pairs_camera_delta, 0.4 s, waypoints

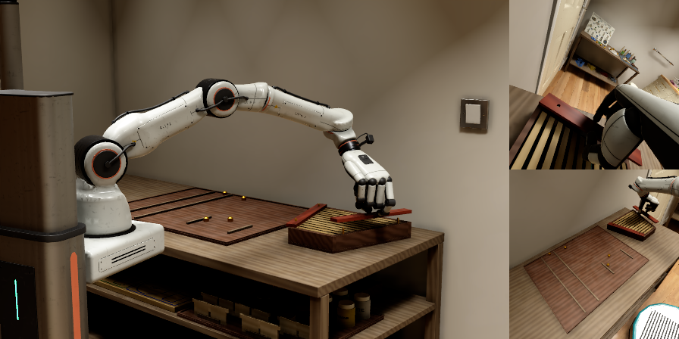R 344 134 2100, 3 98 18, 54 13 -83, 13, tips 24 41 155, 25 88 157, 9 63 89, -14 61 80, -32 59 73. Base. Camera 1414, 0 -98 -18

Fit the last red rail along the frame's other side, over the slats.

position x=+0 y=+4 z=+1 grip=-13 thumb thumb_x=+1 thumb_y=+7 thumb_z=-3 index index_x=+1 index_y=-7 index_z=-3 middle middle_x=+0 middle_y=+0 middle_z=+0 ring ring_x=+0 ring_y=+0 ring_z=+0 little little_x=+1 little_y=+0 little_z=-1 | base forward=+1 left=+0 turn_left=+0.0
